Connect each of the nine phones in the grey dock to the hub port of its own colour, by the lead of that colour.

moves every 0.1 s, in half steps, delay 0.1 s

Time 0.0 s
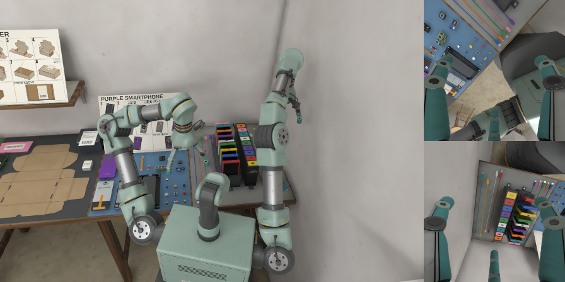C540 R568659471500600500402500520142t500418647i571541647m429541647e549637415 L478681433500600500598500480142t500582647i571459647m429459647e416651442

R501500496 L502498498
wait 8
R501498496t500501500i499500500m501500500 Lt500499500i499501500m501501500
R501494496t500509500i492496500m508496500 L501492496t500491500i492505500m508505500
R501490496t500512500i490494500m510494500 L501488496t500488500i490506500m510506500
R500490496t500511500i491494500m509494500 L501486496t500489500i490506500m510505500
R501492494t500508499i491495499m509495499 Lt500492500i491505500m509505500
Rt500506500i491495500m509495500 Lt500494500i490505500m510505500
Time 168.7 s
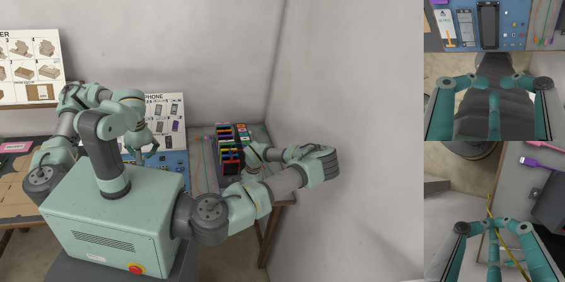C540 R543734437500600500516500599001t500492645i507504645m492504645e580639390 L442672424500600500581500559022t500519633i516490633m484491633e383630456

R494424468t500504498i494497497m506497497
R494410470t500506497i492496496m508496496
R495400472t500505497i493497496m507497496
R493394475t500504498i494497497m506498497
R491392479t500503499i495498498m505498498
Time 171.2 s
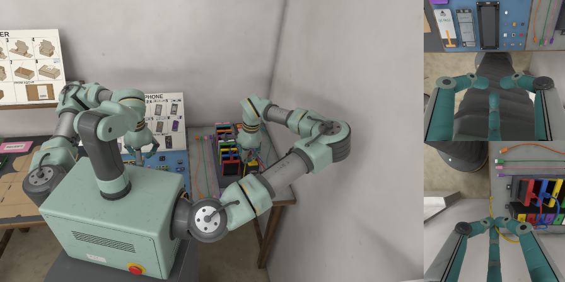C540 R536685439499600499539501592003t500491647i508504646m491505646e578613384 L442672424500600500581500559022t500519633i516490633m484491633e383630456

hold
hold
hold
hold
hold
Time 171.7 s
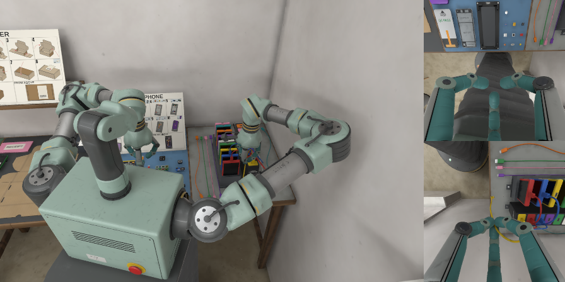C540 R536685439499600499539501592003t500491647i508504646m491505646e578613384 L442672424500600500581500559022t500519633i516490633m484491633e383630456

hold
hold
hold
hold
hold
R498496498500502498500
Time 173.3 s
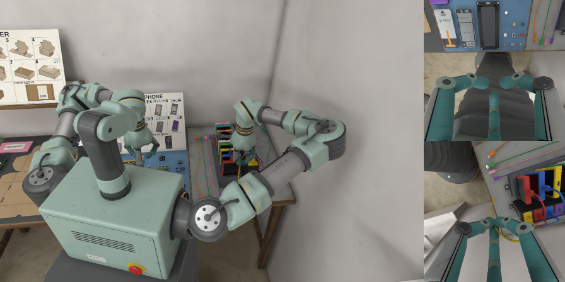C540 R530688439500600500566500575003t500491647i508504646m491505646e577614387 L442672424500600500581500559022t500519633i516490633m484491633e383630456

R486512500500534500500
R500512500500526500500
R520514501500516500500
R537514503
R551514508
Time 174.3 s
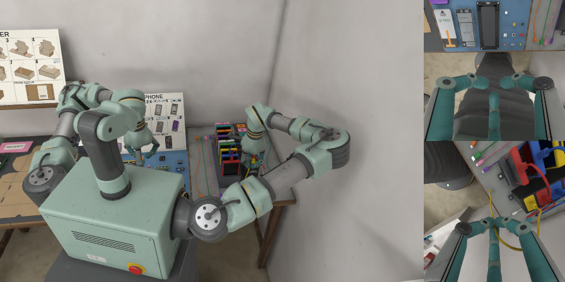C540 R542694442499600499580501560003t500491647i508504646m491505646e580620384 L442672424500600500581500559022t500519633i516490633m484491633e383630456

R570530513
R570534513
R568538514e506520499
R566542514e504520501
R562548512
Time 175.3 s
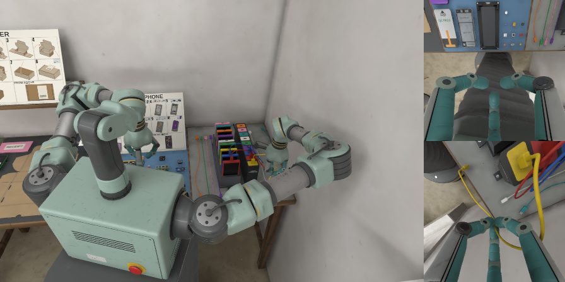C540 R568712448499600499580501560003t500491647i508504646m491505646e583629382 L442672424500600500581500559022t500519633i516490633m484491633e383630456

R536564514
R532560512
R523546509
R515530504
R506514503
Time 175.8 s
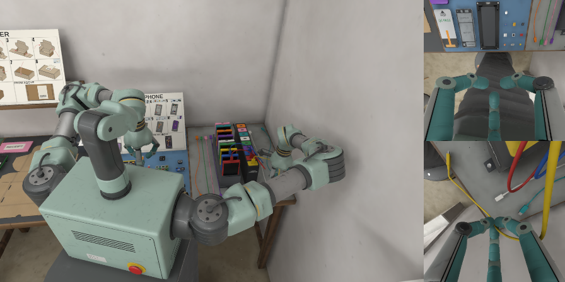C540 R574724450500600499580501560003t500491647i508504646m491505646e582636386 L442672424500600500581500559022t500519633i516490633m484491633e383630456

R502504500
hold
hold
hold
hold
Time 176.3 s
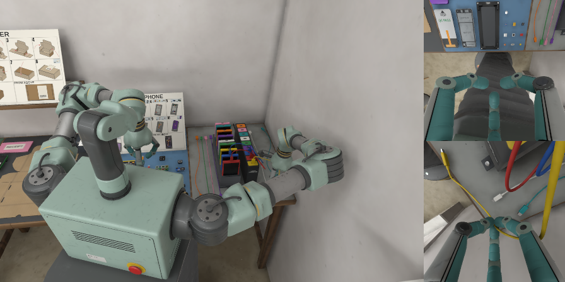C540 R575725451500600500580500560003t500491647i508504646m491505646e582637386 L442672424500600500581500559022t500519633i516490633m484491633e383630456

hold
hold
hold
hold
hold
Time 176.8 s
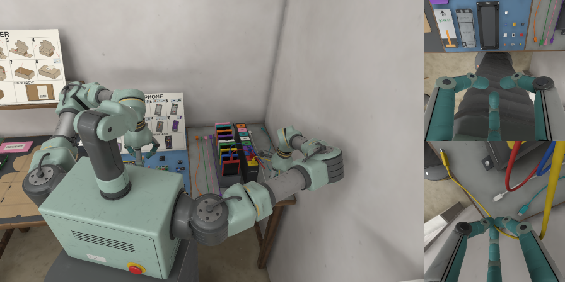C540 R575726451500600500580500560003t500491647i508504646m491505646e582637386 L442672424500600500581500559022t500519633i516490633m484491633e383630456

R498496502500498500500
R497498508500496500500
R497498521500488500500
R496498531500484500500
R495498541500478500500
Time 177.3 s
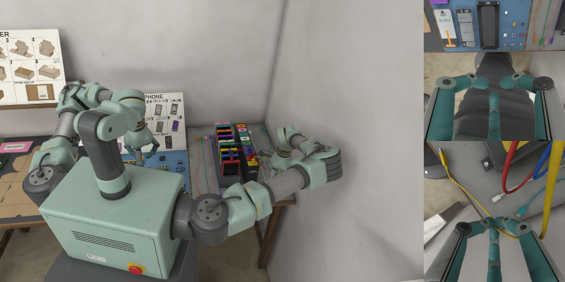C540 R575726452500600500578500563003t500491647i508504646m491505646e582638388 L442672424500600500581500559022t500519633i516490633m484491633e383630456

R494498545500476500500
R494498545500476500500
R495498541500476500500
R496498533500480500500
R497498525502486500500
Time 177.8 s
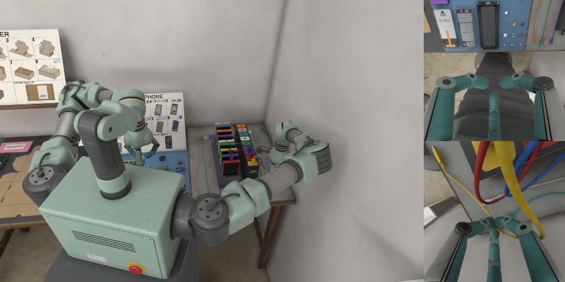C540 R575726461500600499567501574003t500491647i508504646m491505646e577639395 L442672424500600500581500559022t500519633i516490633m484491633e383630456

R496496515502492500500
hold
hold
hold
Ri499500500
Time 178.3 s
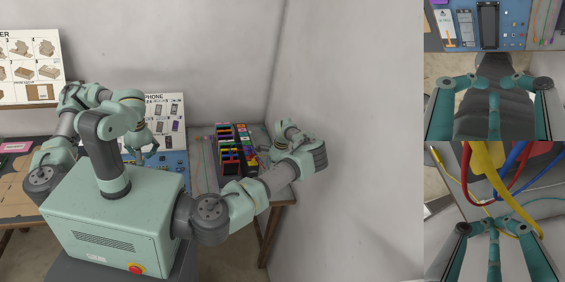C540 R574726464500600500563500577003t500491647i508504646m491505646e575640398 L442672424500600500581500559022t500519633i516490633m484491633e383630456

Rt500497500i502501500m498501500
Rt500491500i508505500m493504500
Rt500487500i512507500m489506500
Rt500489500i511507500
Ri509505500
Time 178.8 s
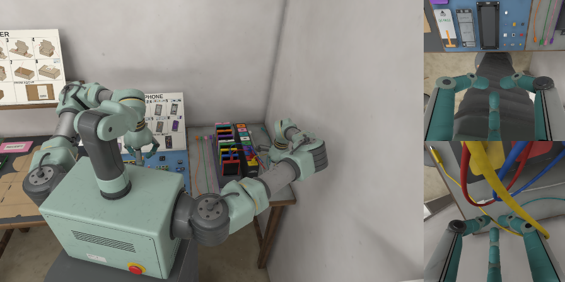C540 R574726464500600500563500577021t500481647i516509646m484509646e575640398 L442672424500600500581500559022t500519633i516490633m484491633e383630456

Ri506504500
hold
hold
Ri501500500
Ri499500500
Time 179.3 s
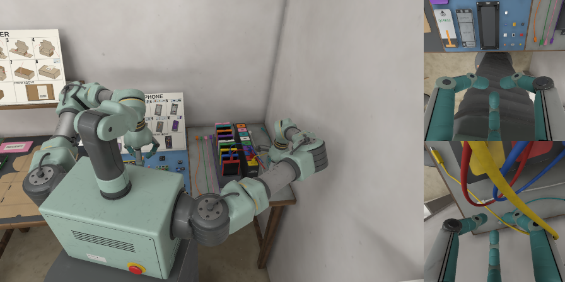C540 R574726464500600500563500577032t500477647i523513646m480511646e575640398 L442672424500600500581500559022t500519633i516490633m484491633e383630456

Ri499499500
Ri498499500
Ri498499500
Ri498499500
Ri498499500
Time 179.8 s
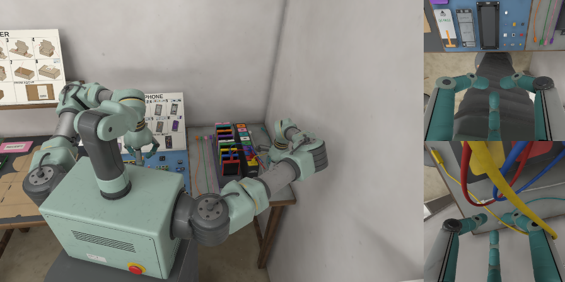C540 R574726464500600500563500577031t500477647i521512646m480511646e575640398 L442672424500600500581500559022t500519633i516490633m484491633e383630456

hold
R498490496
R498484496
R497470494
R497458492
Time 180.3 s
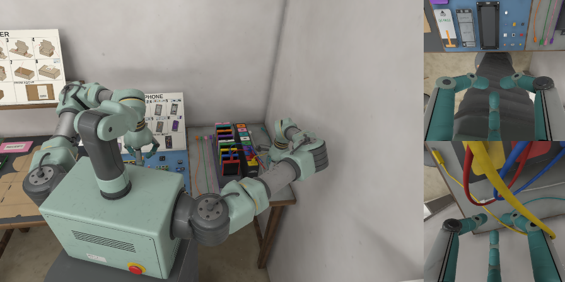C540 R574725464500600500563500577030t500477647i520511646m480511646e575639398 L442672424500600500581500559022t500519633i516490633m484491633e383630456

R495446491
R495442491
R495436491
R495434491
R495426489
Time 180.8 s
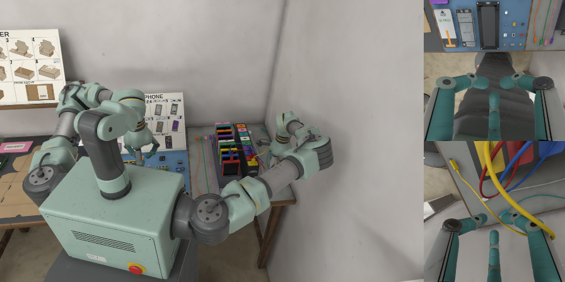C540 R574715462500600500563500577030t500477647i520511646m480511646e576634395 L442672424500600500581500559022t500519633i516490633m484491633e383630456

R492418487
R492410485
R490406485
R490404485
R490408487
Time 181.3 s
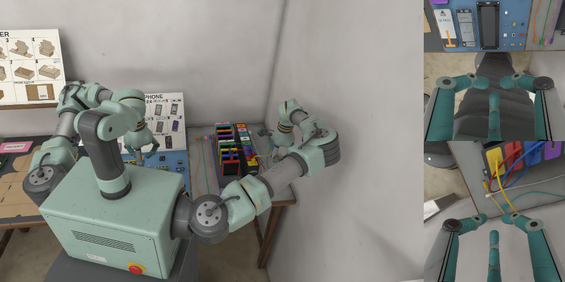C540 R573700460500600500563500577030t500477647i520511646m480511646e578626391 L442672424500600500581500559022t500519633i516490633m484491633e383630456

R493424489
R493444491
R495466493
hold
hold
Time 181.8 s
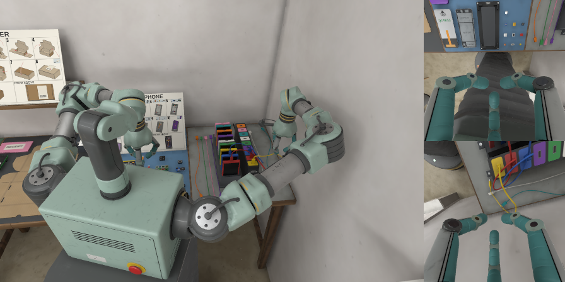C540 R572688459500600500563500577030t500477647i520511646m480511646e577619389 L442672424500600500581500559022t500519633i516490633m484491633e383630456

hold
hold
hold
R491488495500510500500 L497496504500504500500t500498499i498501499m502501499
R485476492500522500500 L498494512498508502500t500496498i495503497m505503497
R474454485500548500500 L498490529497514504500t500498499i498501499m502501499
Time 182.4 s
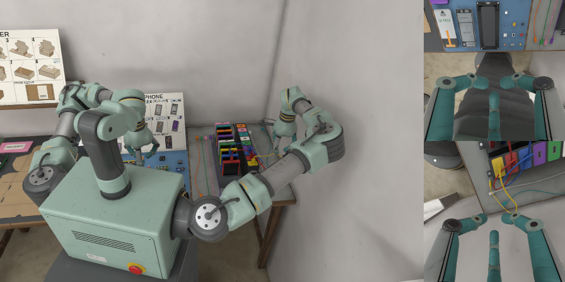C540 R572687459500600500564500577030t500477647i520511646m480511646e577618389 L442672424500600500581500558021t500519632i516490632m484491633e383630456

R463436478500570500500e493464489 L497486541497520508500t500500501i500500501m499500501
R454422473500588500500 L497484553495526509500i502499502
R448414470500598500500 L497482559495530511500
R444410469500602500500 L496482561495532511500
R440408469498604500500 L498482563495532511500
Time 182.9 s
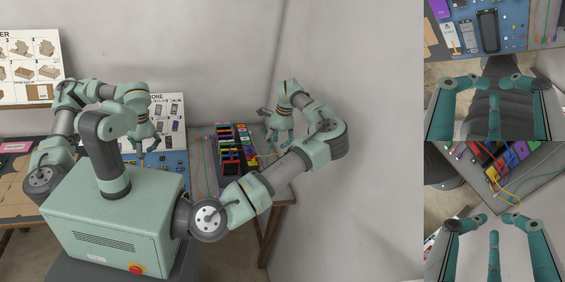C540 R566677455500600500591500543030t500477647i520511646m480511646e577612385 L442670432495600498588506547018t500517633i515491633m485492633e380626455

R429410467496602499500 L496482563495532511500
R413410463494600499500 L498480563495532511500
R390408459492598497500 L498480563495534511500
R371408456490596497500 L496480563495534511500
R359408451488594498500 L496482563495534511500
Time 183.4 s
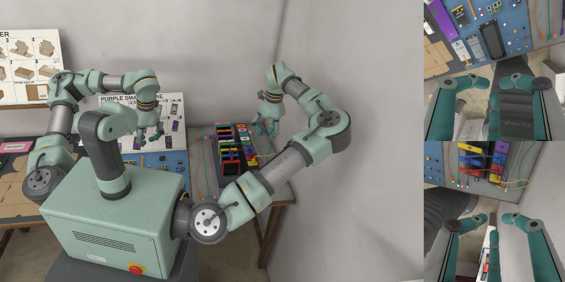C540 R552660449500600498597500477030t500477647i520511646m480511646e574603383 L441667444486599496595514527018t500517633i515491633m485492633e380617453

R355408452486594498500 L496482563495532511500
R355408450486592498500 L498482563495532511500
R355410452486592498500t500496500i504502500m496502500 L498480563495532511500
R355410450485588496500t500493500i506504500m494504500 L498480563496532513500
R355410450485584494500 L498480563496532513500
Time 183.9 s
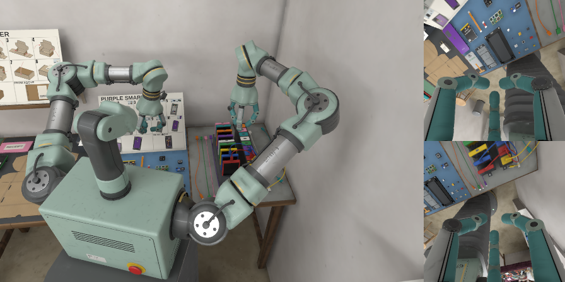C540 R525642440498600490566494425031t500477647i520512646m480511646e564592386 L441664457478597495597522505019t500517633i515491633m485492633e384609451

R355408450485580492500e413436527 L498482561495532511500
R353410450485578492500e404436524 L498482561495534511500
R353410450485576490500i501500500 L498480561495534511500
R353410452485574490500 L498480561495534511500
R359412451485572490500 L500480561495532511500
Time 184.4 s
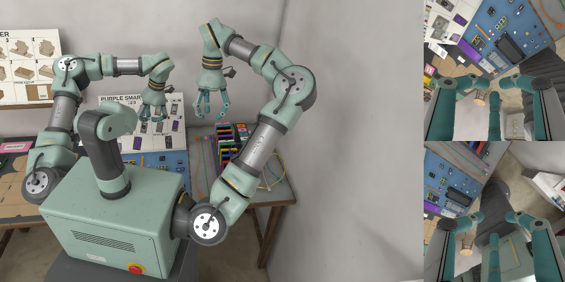C540 R497625431496598482517483403044t500470647i526515646m474515646e547579391 L441661469470595497594529483019t500517633i515491633m485492633e391602448

R367416454487568490500 L499482557495530511500
R390432461489556491500 L500486546497524508500
R420450470491540495500 L500488532499518506500
R451470480494524499500 L498492518500512504500
hold
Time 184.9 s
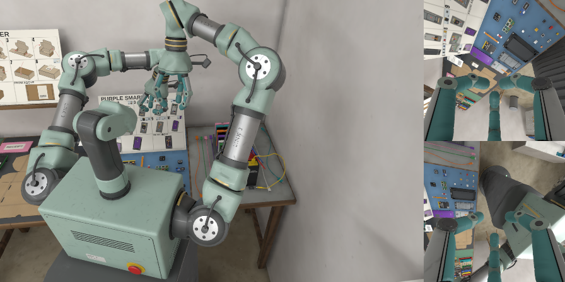C540 R473610423494597476475476406044t500470647i526515646m474515646e529570391 L440658480464593500587534465019t500517633i515491633m485492633e399599446

hold
R500498496500502500500
R500498498
hold
hold
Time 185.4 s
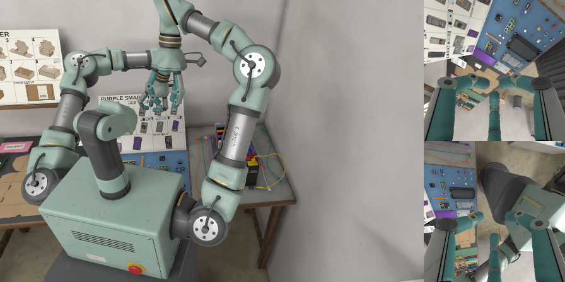C540 R470609422492597475470474408044t500470647i526515646m474515646e526569391 L440657481463593502586535463019t500517633i515491633m485492633e400598446

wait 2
R501500496 L502498498
hold
L501498496
R501500496 L501498496
hold
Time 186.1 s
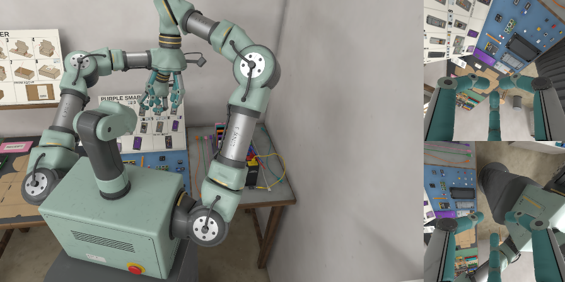C540 R471609422493597475470474408044t500470647i526515646m474515646e526569391 L440657481463593502586535463019t500517633i515491633m485492633e400598446

hold
hold
B500500499
B501499494
B501497484
B502495471
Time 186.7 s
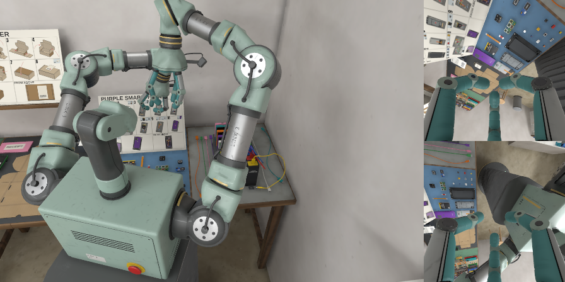C540 R471609422492597475470474408044t500470647i526515646m474515646e527569391 L441657481463593502586535462019t500517633i515491633m485492633e401598446

B503493458
B504490447
B504488438
B505487430
B505487424
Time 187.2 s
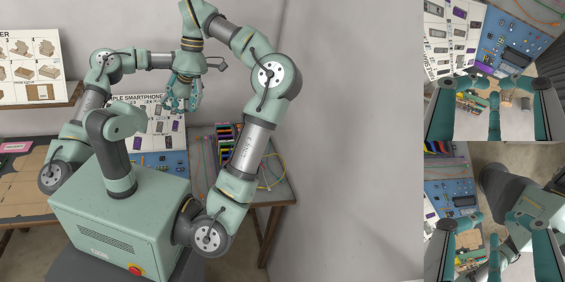C540 R487609418489597477456474414044t500470647i526515646m474515646e538569378 L466658481464593507579535450019t500517633i515491633m485492633e422598453

B505486420
B505485418
B506485418
B506486420
B505487424
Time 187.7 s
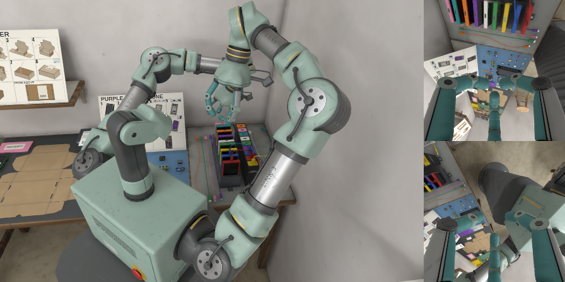C540 R513609404483597481434474430044t500470647i526515646m474515646e551569352 L512657470467593518562535430019t500517633i515491633m485492633e461598456

B505487430
B504489438
B504491447
B503493457
B502494469
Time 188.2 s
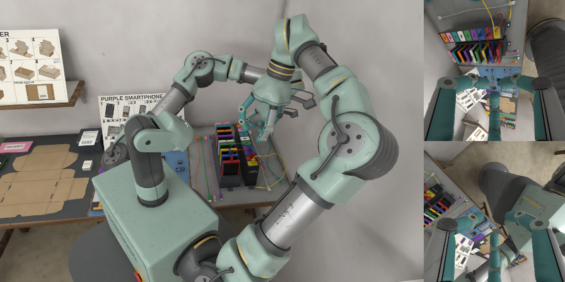C540 R532609386478597486419474448044t500470647i526515646m474515646e556569328 L546657451472593525543536417019t500517633i515491633m485492633e493598450

B501497482
hold
hold
hold
hold
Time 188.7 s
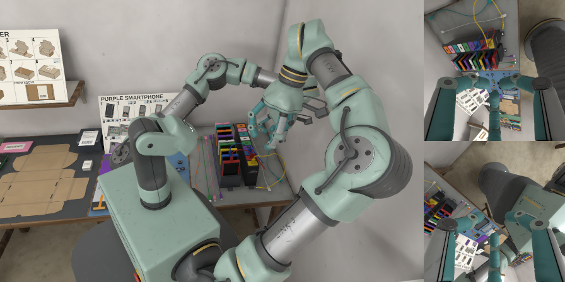C540 R536609382478597487416474453044t500470647i526515646m474515646e556569322 L554657446474593527538535414019t500517633i515491633m485492633e501598447

hold
hold
hold
hold
hold
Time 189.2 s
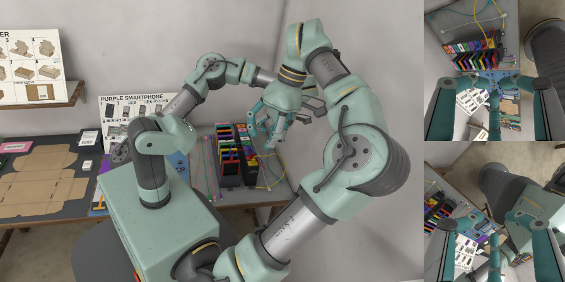C540 R536609382478597487416474453044t500470647i526515646m474515646e556569322 L554657446474593527538535414019t500517633i515491633m485492633e501598447

L498514500
L502536500
L506578499
L510616501
L512646500
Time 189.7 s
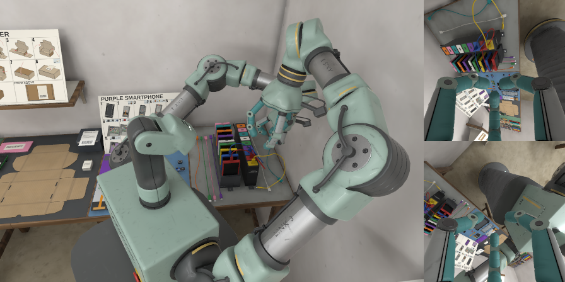C540 R536609382478597487416474453044t500470647i526515646m474515646e556569322 L554662446474593527538535414019t500517633i515491633m485492633e502601449

L514662502
L516668500
L514670500e534626512
L514668500500502498500e531630506
L510662503
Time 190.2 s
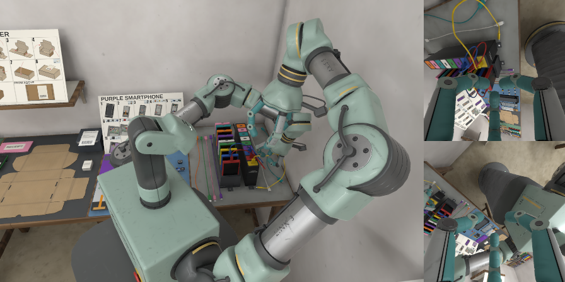C540 R536609382478597487416474453044t500470647i526515646m474515646e556569322 L558692447473593527538535415019t500517633i515491633m485492633e508621453

L503648508
L496634513
L488620518
L484608520
L482594520
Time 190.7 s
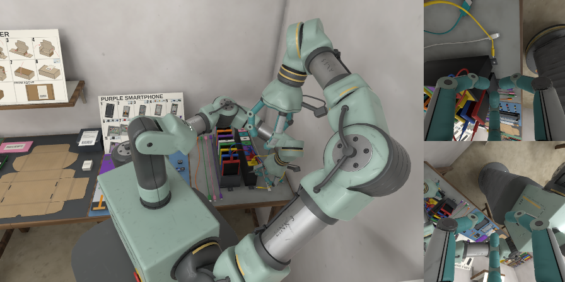C540 R536609382478597487416474453044t500470647i526515646m474515646e556569322 L559721449474593526537535414019t500517633i515491633m485492633e511642454

L484576516
L487552512
hold
L494510503
hold
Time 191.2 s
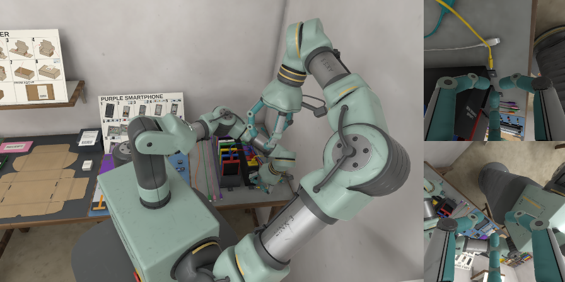C540 R536609382478597487416474453044t500470647i526515646m474515646e556569322 L556736452474593527537535414019t500517633i515491633m485492633e510652454

hold
hold
L499508506t500499499i499501499m501500499
L498520512t500499500i499501500m501500500
L497536523
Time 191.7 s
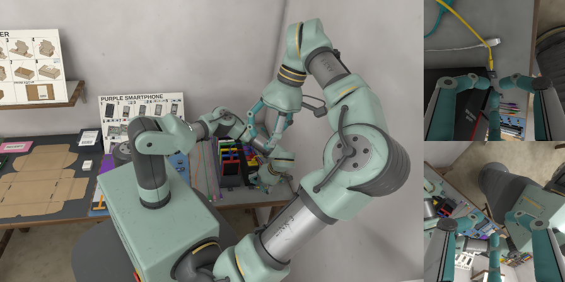C540 R536609382478597487416474453044t500470647i526515646m474515646e556569322 L556737452474593527537535414018t500517632i515491632m485492633e510652454

L497546527
L495546525
L494542519
L493534511
L495528505
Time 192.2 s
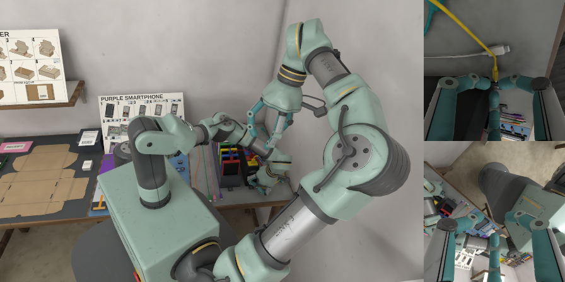C540 R536609382478597487416474453044t500470647i526515646m474515646e556569322 L556746457474593526537535414017t500516633i514492633m486492633e509658454

L496518500
L498510498
hold
Lt500502501
L496506500t500503502
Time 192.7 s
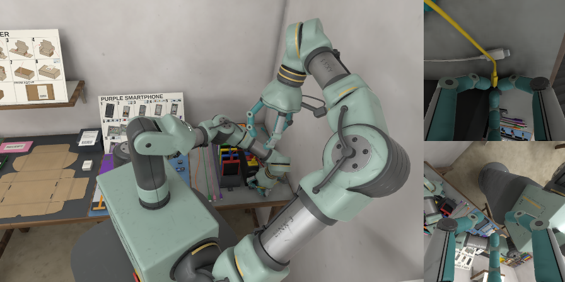C540 R536609382478597487416474453044t500470647i526515646m474515646e556569322 L556748457475593526537534414015t500514631i514492633m486492633e509660453

L496506500502498502500
Lt500504503
hold
Lt500505503
hold
L496502500t500505503
L496498500t500499502i496502500m504502500
Lt500496501m505503500
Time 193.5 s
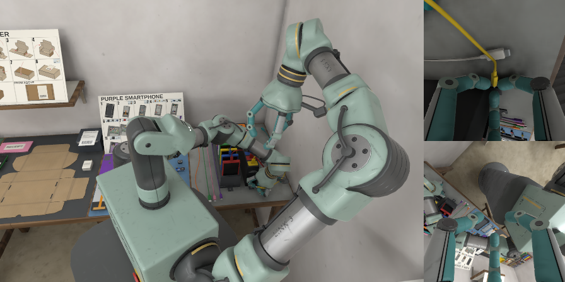C540 R536609382478597487416474453044t500470647i526515646m474515646e557569322 L556748457474593526538534414016t500515632i514492633m486492633e509661453

Lt500500501i499500499m501501499
Lt500497499i497502498m503502498
Lt500498498i496503496m503502497
Lt500497498i495503497m504502497
Lm503502498
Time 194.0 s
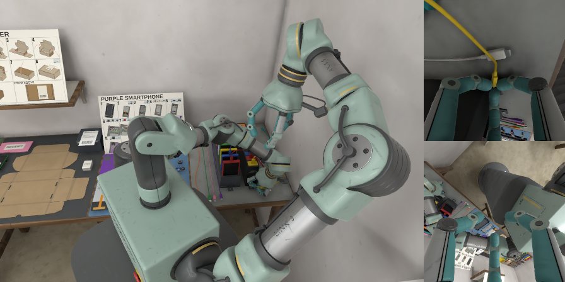C540 R536609382478597487416474453044t500470647i526515646m474515646e556569322 L556748457474593526538535414008t500512632i510494632m490494631e509660453

Li497503498
hold
hold
hold
R497496494500502500500 L498494498t500497499i496505498m501501500
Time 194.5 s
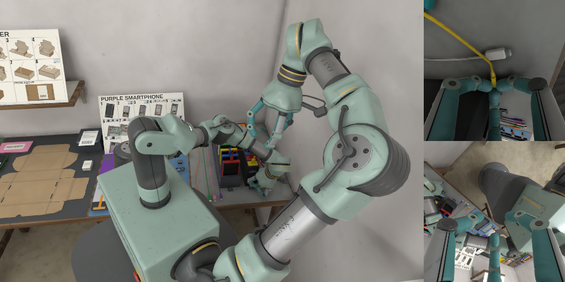C540 R536609382478597487416474453044t500470647i526515646m474515646e556569322 L555748457474593527538535414005t500512631i509493631m493496629e509660453

R499492490 L498490498t500495497i494506495m504502498
R500486482500506500500 L499480494t500494497i493507495
R499480476500508500500 L501468490t500493496i493507494m504502497
R500476470500512500500 L501456478m503502498
R500474466500512500500 L502444468t500494497i495507495m502501499
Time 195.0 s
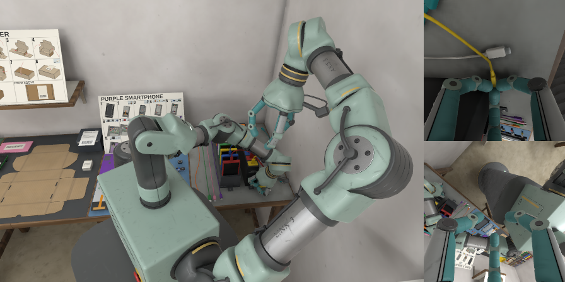C540 R536607380477597487415474455044t500470647i526515646m474515646e556569320 L556746457474593527538535414003t500512632i508493632m494497629e509659453

R499472464500514500500 L501430462t500496497i497507496
R499474464500514500500 L499416460t500497498i498507497m500499500e504452503
R501472464500514500500 L498400466i499506498m499499501
R501472464500512500500 L495388472t500498499i500505499
R500472466500512500500 L491378477m498499502
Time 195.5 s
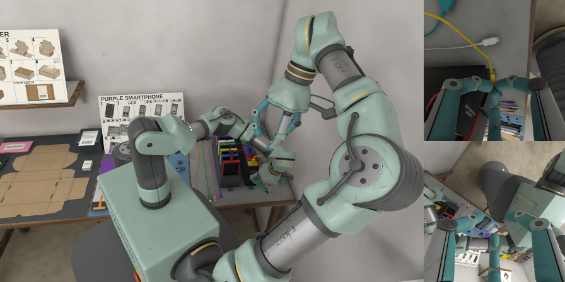C540 R537603374476597490411474462044t500470647i526515646m474515646e556567313 L556733451474593527538535414003t500512632i508493632m494497629e510650455

R500472466500512500500 L489372479
R500472466500514500500 L486370482500496496500i500503498m498499501
R499474464500514500500 L480368486499492488500t500498499
R500474466500512500500 L467368496497482476500t500499499i499502499m499499501
R500474468500512500500 L452368504494472465500t500498498i498503498
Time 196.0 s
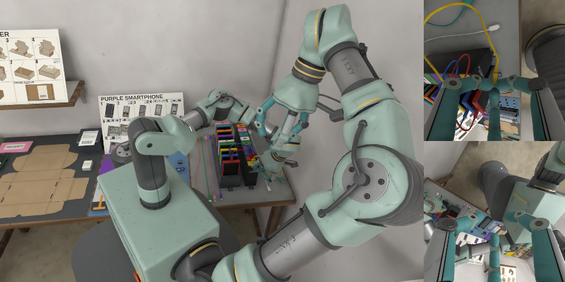C540 R537598367475597492408474470044t500470647i526515646m474515646e554566307 L555709447476593526540534415006t500512633i510494633m492496631e507633457

R499478474 L443368513492464453500t500497498i496503497m502501499e381450579
R496482482500508498500 L436368516491458447500
R497490490 L434368518493456444500t500496498i495504496m502501498
L434368518493456442500
L436370518493456444500i496505497
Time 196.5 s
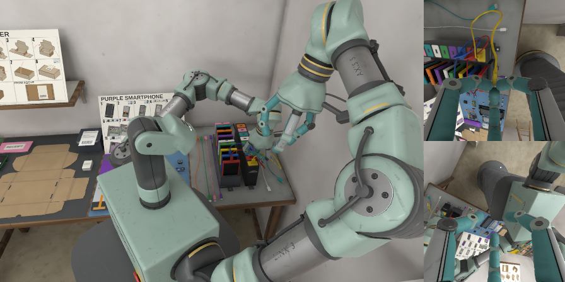C540 R538594363475597494406474476044t500470647i526515646m474515646e553565302 L546685448499598519565515426004t500512633i510493632m494496630e485622471

L439374516493458444500t500497498
L447392513492464453500i497505497m500500501
R498498496 L457414509495472462500m499499501
L472446505497482476500t500498499i498504498
L484470502499490488500i499504498m498499501
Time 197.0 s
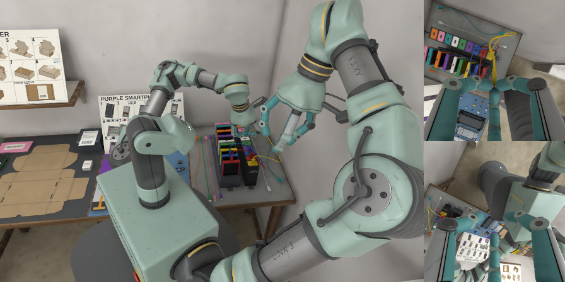C540 R537594363475597493406475476044t500470647i526515646m474515646e553565302 L535662452528594519583486445004t500511633i509493633m494496630e461618478

L494486499i499503499
hold
Lt500498499
hold
Lt500499499
